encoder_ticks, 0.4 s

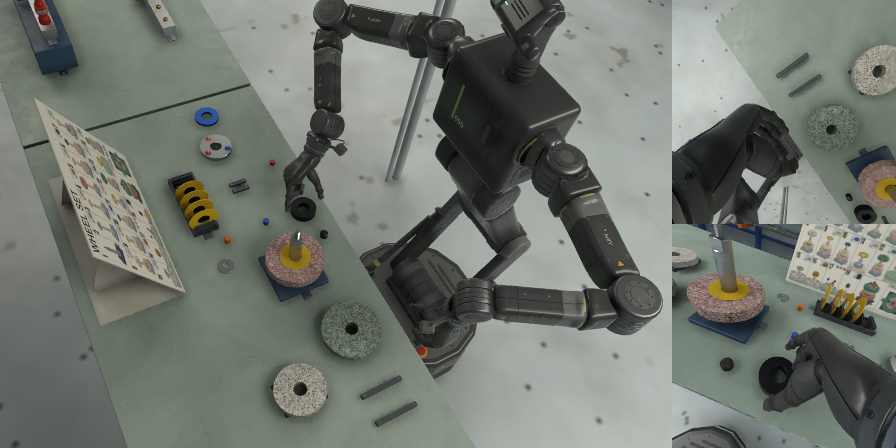R joints 65 60 -102 117 21 -37 98, 412 -165 895, -1 40 -92, 100 0 0, 61, tips 15 -5 124, 15 98 126, 6 43 75, -10 40 66, -22 39 60. L joints 84 78 -87 111 96 -78 125, 392 319 1047, 8 -75 -65, 1 -65 76, 43, tips 15 -18 125, 21 -76 125, 4 -76 125, -12 -77 122, -28 -79 109. Torso joints 392. Base. Camera 965 696 2294, -35 -45 -82, -87 48 11
2790,2732,890,3379,2292,1623,3165,61,15,-5,124,15,98,126,6,43,75,-10,40,66,-22,39,60,3004,2940,1058,3307,3143,1155,3466,43,15,-18,125,21,-76,125,4,-76,125,-12,-77,122,-28,-79,109,392,0,0,2048

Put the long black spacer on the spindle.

2748,2712,891,3339,2238,1645,3195,61,15,-5,125,14,98,126,7,44,74,-9,40,66,-21,39,60,3004,2940,1058,3307,3143,1156,3466,43,15,-18,125,21,-76,125,4,-76,126,-12,-77,122,-28,-79,109,393,0,0,2048
